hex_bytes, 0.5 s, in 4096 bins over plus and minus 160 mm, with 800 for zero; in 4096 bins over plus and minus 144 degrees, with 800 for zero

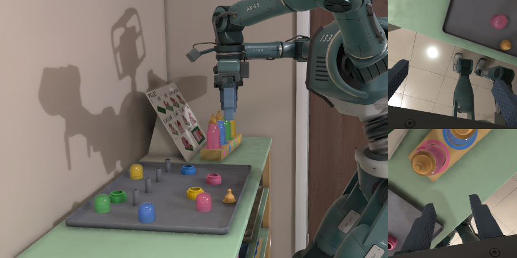R 123 264 1843, -1 100 1, 74 0 67, 45. L 80 175 1140, 0 100 0, 12 0 99, 110. Base. Camera 468, -1 19 98, 100 3 0

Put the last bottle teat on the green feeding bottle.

4183D094E7FD7FF798977800800800800800800000800800800
